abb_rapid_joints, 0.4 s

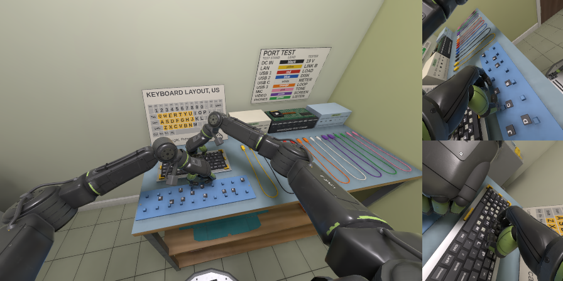R joints 72 19 -69 59 97 -71 -57, 569 -40 17, 1 0 -100, 1 100 0, 4, tips 18 33 106, 18 59 108, 6 44 64, -10 42 56, -22 41 51. L joints 68 23 -76 96 85 -63 -24, 426 -46 20, -2 0 -100, 1 100 0, 11, tips 18 -29 106, 17 -66 108, 7 -43 74, -10 -40 66, -22 -39 59. Torso joints 362. Base. Camera 107 -18 515, 75 -16 -64, -20 -98 0
T_ROB_R: MoveAbsJ [71.6,18.9,-69.0,59.5,97.4,-71.3,-57.1], vmax, fine, tool0;
T_ROB_R: g_MoveTo 3.8;
T_ROB_R: Set_thumb [17.9,32.9,106.3];
T_ROB_R: Set_index [18.1,59.2,108.3];
T_ROB_R: Set_middle [6.4,44.3,63.6];
T_ROB_R: Set_ring [-9.7,42.1,56.3];
T_ROB_R: Set_little [-21.5,40.9,51.3];
T_ROB_L: MoveAbsJ [68.1,22.7,-75.5,95.5,85.1,-63.3,-23.8], vmax, fine, tool0;
T_ROB_L: g_MoveTo 10.9;
T_ROB_L: Set_thumb [17.6,-28.5,106.3];
T_ROB_L: Set_index [17.4,-65.7,107.7];
T_ROB_L: Set_middle [6.5,-43.2,74.2];
T_ROB_L: Set_ring [-9.8,-40.0,66.0];
T_ROB_L: Set_little [-21.5,-39.3,59.4];
Set_torso [362.4];
Set_base [0.0,0.0,0.0];

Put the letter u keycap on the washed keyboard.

T_ROB_R: MoveAbsJ [71.5,18.9,-69.0,59.6,97.3,-71.2,-57.0], vmax, fine, tool0;
T_ROB_R: g_MoveTo 0.0;
T_ROB_R: Set_thumb [17.9,38.0,103.2];
T_ROB_R: Set_index [19.0,53.1,105.2];
T_ROB_R: Set_middle [6.4,44.4,63.5];
T_ROB_R: Set_ring [-9.8,42.3,55.9];
T_ROB_R: Set_little [-20.8,40.1,52.0];
T_ROB_L: MoveAbsJ [68.4,22.5,-76.3,95.5,85.0,-62.5,-23.5], vmax, fine, tool0;
T_ROB_L: g_MoveTo 10.5;
T_ROB_L: Set_index [17.6,-65.7,107.7];
T_ROB_L: Set_middle [6.5,-43.2,74.3];
T_ROB_L: Set_ring [-9.9,-40.1,65.7];
T_ROB_L: Set_little [-21.3,-39.4,59.0];
Set_base [-0.1,-0.2,0.0];
